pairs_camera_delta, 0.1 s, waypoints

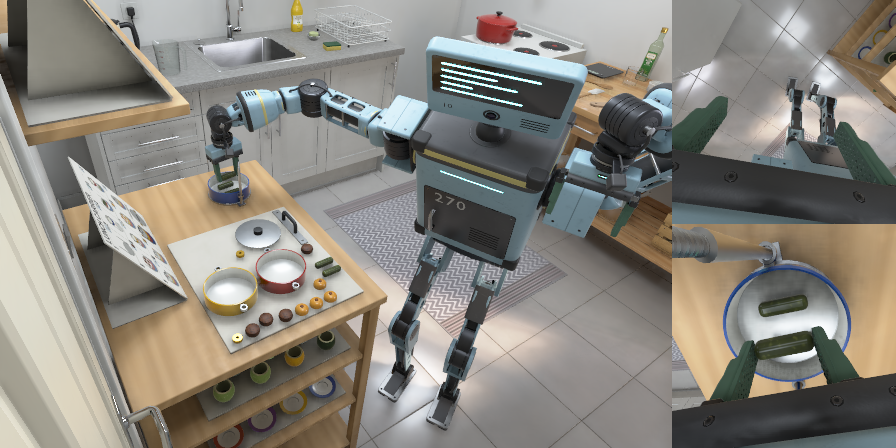R -369 -168 1629, -1 76 64, -78 40 -48, 56. L 481 -12 930, -6 79 61, -85 -37 39, 110. Base. Camera 970, 6 -79 -62

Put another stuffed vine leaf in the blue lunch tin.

R: position x=-3 y=+40 z=+30 rotation rx=-0.4 ry=+0.2 rz=+0.7 grip=-2 | L: position x=+0 y=+0 z=+0 rotation rx=+0.0 ry=+0.1 rz=-0.1 | base forward=+0 left=+0 turn_left=+0.0
